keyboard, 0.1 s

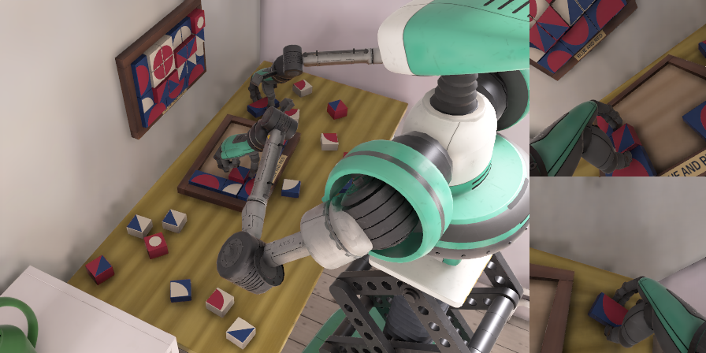R 6 1023 1292, 0 100 0, -60 0 80, 41, tips 15 17 125, 24 73 126, 7 73 126, -10 40 66, -21 39 60. L -53 992 989, -1 100 0, 92 1 -38, 49, tips 15 -13 125, 24 -78 126, 6 -78 126, -10 -42 57, -22 -41 51. Base. Camera 1045, 1 72 70, 100 -1 0

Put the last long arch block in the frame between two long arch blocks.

R> d1 r2 s1 x16 thumb 1 6 -1 index 0 -2 -1 middle 1 -2 0 ring 0 0 -3 little 1 0 -2 L> a5 r3 s5 q1 z7 ring 1 2 1 little 1 2 3
